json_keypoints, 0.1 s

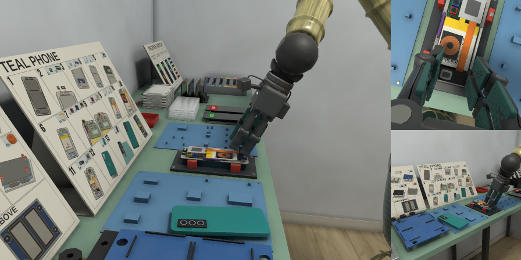R 527 177 62, 39 15 -91, 36 -93 0, 41. Camera 309 859 338, 42 -84 -34, -89 -46 4
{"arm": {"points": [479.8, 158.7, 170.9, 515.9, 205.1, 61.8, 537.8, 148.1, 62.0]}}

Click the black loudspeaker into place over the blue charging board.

{"arm": {"points": [479.2, 158.1, 168.3, 517.7, 200.5, 59.8, 536.2, 152.5, 59.8]}}
